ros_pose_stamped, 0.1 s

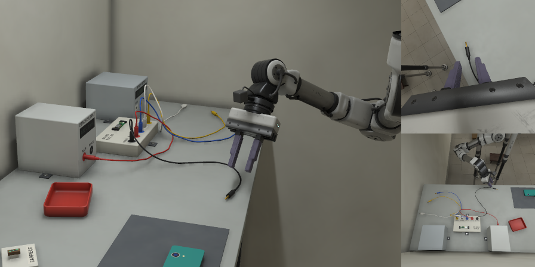R 572 18 61, 7 55 -83, 99 -11 0, 30. Camera 303 1064 524, 31 -89 -34, -93 -35 6
pose: {position: {x: 0.5723, y: 0.0184, z: 0.0615}, orientation: {x: -0.714, y: -0.637, z: -0.219, w: 0.192}}
gripper: {position: 0.0301}

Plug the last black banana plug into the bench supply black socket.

pose: {position: {x: 0.5740, y: 0.0373, z: 0.0445}, orientation: {x: -0.714, y: -0.637, z: -0.219, w: 0.192}}
